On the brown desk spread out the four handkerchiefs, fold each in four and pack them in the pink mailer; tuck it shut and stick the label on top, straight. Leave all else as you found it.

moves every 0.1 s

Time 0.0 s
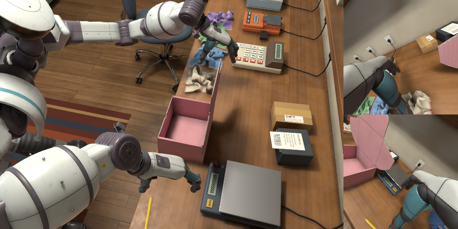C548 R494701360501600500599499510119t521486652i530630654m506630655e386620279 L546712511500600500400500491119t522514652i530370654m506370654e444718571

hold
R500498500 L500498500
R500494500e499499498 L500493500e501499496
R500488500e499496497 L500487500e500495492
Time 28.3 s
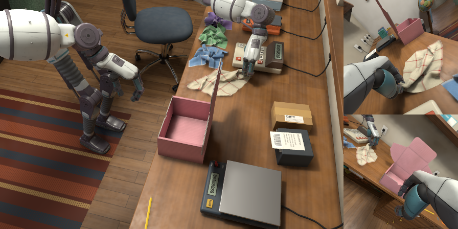C548 R458700452501600493596497472032t521532653i530584654m505584655e332607420 L583737521501600500526500597000t517447651i530435654m506433654e514684623

R493508488501508499500e483527503
R495509491501508500500e486528504
R496510495502507500500
R498511498503507499500e489532506
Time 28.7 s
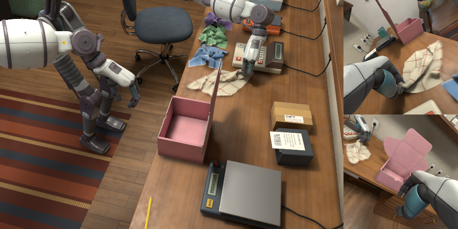C548 R456704449501600495592497462032t521532653i530584654m505584655e326619422 L583737521501600500526500597000t517447651i530435654m506433654e514685623

R501510500503506499500e492536506
R503512504503506499500e497537505
R506512507503505499500e501538505
R508514510504504500500e504540505
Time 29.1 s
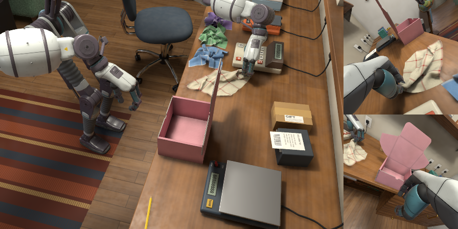C548 R457709451503600500589498454032t521532653i530584654m505584655e324634424 L583737521501600500526500597000t517447651i530435654m506433654e514684623

R511512513504503500500e507537504
R513511516504503499500e511535504
R515509518504502499500e514534504
R517509520504501499500e517533504
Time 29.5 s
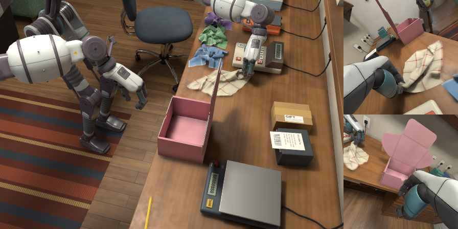C548 R463714458503600506587500451032t521532653i530584654m505584655e329649426 L583737521501600500526500597000t517447651i530435654m506433654e514685623

R519507522503500499500e521531504
R520506524503499500500e524530504
R521504526503499500500e527528503
R522504528503498500500e529526503
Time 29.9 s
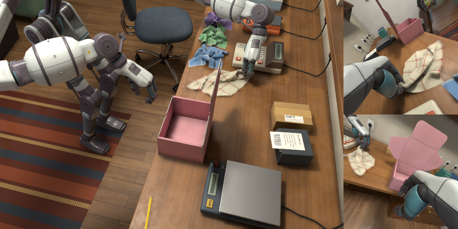C548 R472716468504599511588502452032t521532653i530584654m505584655e339662427 L583737521501600500526500597000t517447651i530435654m506433654e514684623

R523502529502498499500e531524504
R523500529502497499500e532522504
R523499530501496499500e534520504
R523497530501496500500e536517504
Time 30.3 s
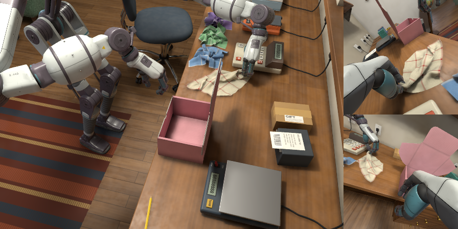C548 R482716481504599513590502457032t521532653i530584654m505584655e352672429 L583737521501600500526500597000t517447651i530435654m506433654e514685623

R524495530500496500500e537514504
R523496530500495499500e537513505
R522495530499495499500e537511505
R521494529499495499500e537509505
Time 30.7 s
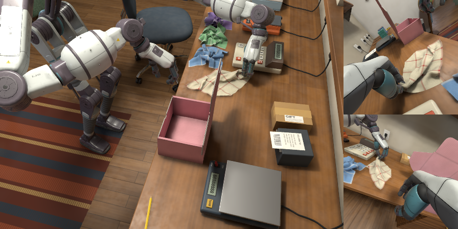C548 R492714494504599512593501463032t521532653i530584654m505584655e368677431 L583737521501600500526500597000t517447651i530435654m506433654e514685623

R520492529498495499500e537506506
R518494528498495500500e536505507
R518491527498495499500e536503507
R517492526497495499500e534502506
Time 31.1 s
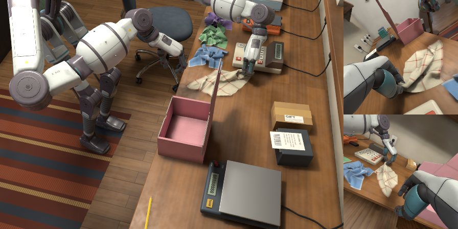C548 R500711505504599509595499470032t521532653i530584654m505584655e384679433 L583737521501600500526500597000t517447651i530435654m506433654e514684623

R515492525497495499500e532500506
R514491522497496499500e530498506
R512493521497496500500e528498506
R511494520497496500500e526498506
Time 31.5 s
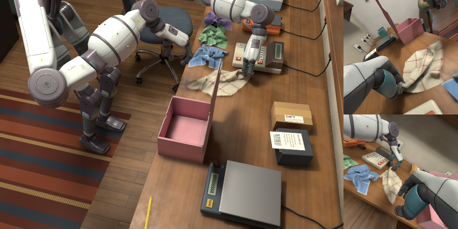C548 R506708514504600505597498476032t521532653i530584654m505584655e397679436 L583737521501600500526500597000t517447651i530435654m506433654e514685623

R509493517497496499500e522497505
R508494515498497499500e519497504
R507495514498497499500e518496504
R506494512498497499500e516496504
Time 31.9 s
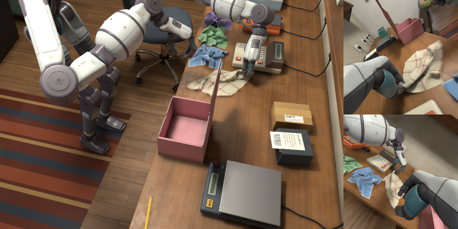C548 R509705520505600501598495481032t521532653i530584654m505584655e406678438 L583737521501600500526500597000t517447651i530435654m506433654e514685623

R504496509498498500500e513497503
R504497507499498500500e510498503
R503497506499499500500e507498502
R502498504e505498502
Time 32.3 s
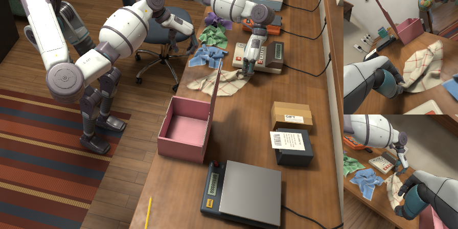C548 R511704523505600499598495483032t521532653i530584654m505584655e411677439 L583737521501600500526500597000t517447651i530435654m506433654e514685623

Re502499500
hold
hold
hold
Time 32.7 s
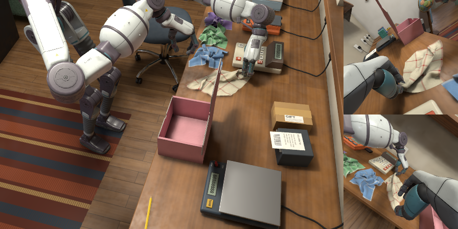C548 R511704523505600499598495483032t521532653i530584654m505584655e412676439 L583737521501600500526500597000t517447651i530435654m506433654e514685623

Lt508472487i499519491m500509495
Lt506489495i499506496m500500498
Lt505511501i498489500m500488500
Lt504520502i499481501m500485501
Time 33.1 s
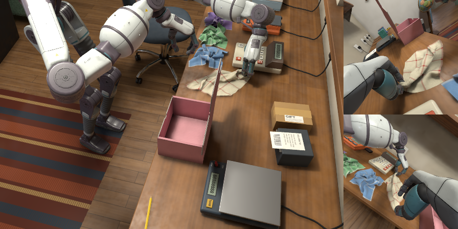C548 R511704523505600499598495483032t521532653i530584654m505584655e412676439 L583737521501600500526500597003t520452651i530429653m506426653e514684623

Lt505522503i499482502m500486502
Lt501513501i499490501m500494501
Lt500504500i499498500
Lt499500500
hold
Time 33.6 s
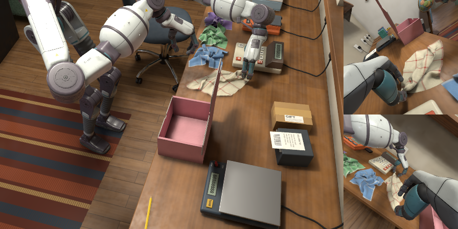C548 R511704523505600499598495482032t521532653i530584654m505584655e412676439 L583737521501600500526500597031t521468653i529416654m506417655e514684623

Lt500499500
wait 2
R501503498500498500500t500502500m500499500 L500496500500499500500
R501508495500495500500t500501500i500499500 L500490500499497501500
R502515490500492499500 L499479501499494501500
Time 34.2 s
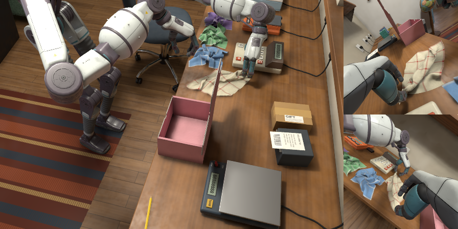C548 R511706522505600499599495487030t521533653i530583654m506584655e410676438 L583734521500600499523501597031t521468653i530416654m506417655e514684624

R503521486500489499500 L498472502499491500500
R504523485500486500500 L497473502499489500500
R504523485500486500500 L496480502499487501500
R504520487501489500500 L495489503499485501500e495506520
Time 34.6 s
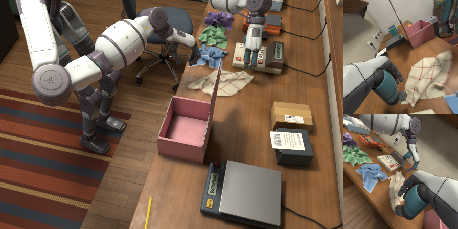C548 R513715516505600499600495506030t521533653i530583654m506584655e402674434 L582724522500600498505502600031t521468653i530416654m506417655e513685630

R503518489501492500500 L494496503499484500500
R502516491500494500500 L492501504499483500500
R502515492500494499500 L491500504499483500500
R502513492501495499500 L489501505499483499500
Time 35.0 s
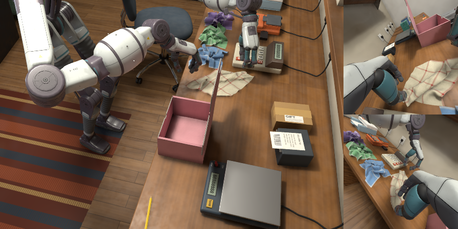C548 R514722512506600500599494516030t521533653i530583654m506584655e398673432 L579724524500600497481503598031t521468653i530416654m506417655e510690639

R502512491501495500500e495494495 L488501506499483499500
R502511492500495500500 L486503506500483500500
R502510492500494500500 L486503507500483500500
R501510494500494500500 L484504508500483500500
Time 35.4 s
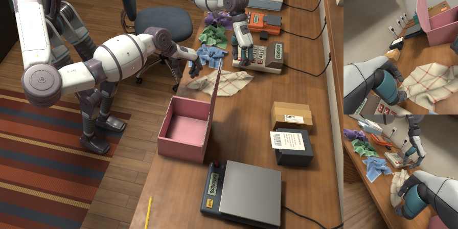C548 R515727509505600501597495524030t521533653i530583654m505584655e396671431 L573725527501600497457504590031t521468653i530416654m506417655e504696645

R502508495500495500500 L483504508499483499500
R501507496500495500500 L482505508499483499500
R501505497500494500500 L481506509500483500500
R500504497500495500500 L481507509500485500500
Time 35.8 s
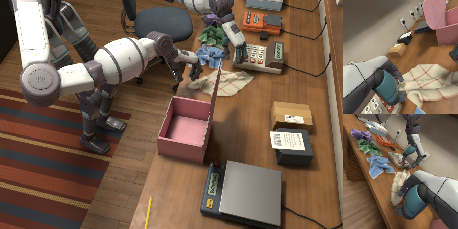C548 R515729508505600501595495531030t521533653i530583654m505584655e395670430 L565727531503600496435505576031t521468653i530416654m506417655e496702650

R500502498500496500500 L483507507500487500500
R500501499500497500500 L488505505500491500500
R501500500500498500500 L493503503500494500500
L497502502
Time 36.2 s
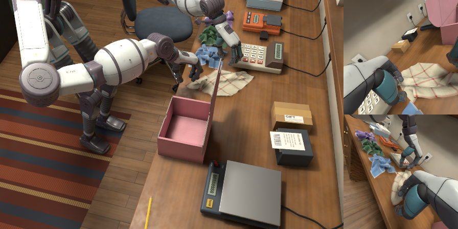C548 R515730507505600501594495535030t521533653i530583654m505584655e395669429 L561729533503600496427505568031t521468653i530416654m506417655e490707652

hold
hold
hold
R500502501 L500502500500499500500
R502504501 L500505500500497500500
